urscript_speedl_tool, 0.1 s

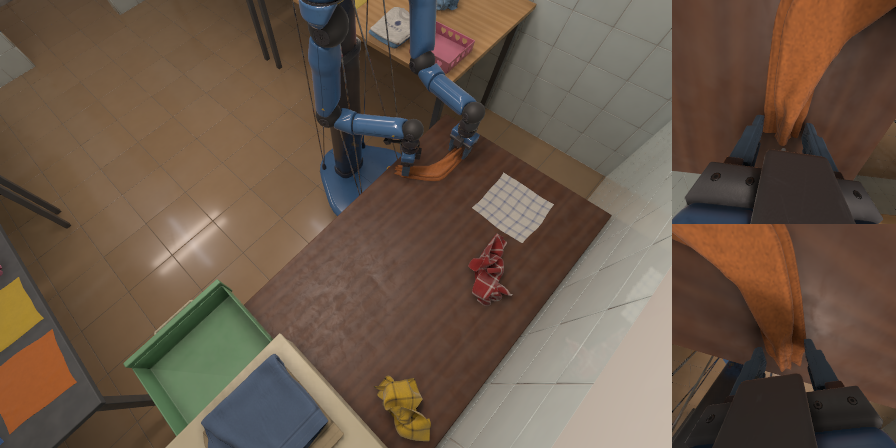R 189 1198 808, 0 100 -1, -21 -1 -98, 56. L 407 1199 872, -1 100 1, -70 -1 71, 56. Base. Camera 1232, -8 90 42, 100 8 0

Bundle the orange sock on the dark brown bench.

speedl(in_tool([0.013, 0.000, -0.118, 0.02, 0.14, 0.00]), a=5) # right
rq_move(104) # right
speedl(in_tool([-0.015, 0.002, -0.112, 0.00, 0.00, 0.00]), a=5) # left
rq_move(104) # left
set_base([0.000, 0.000, 0.00])
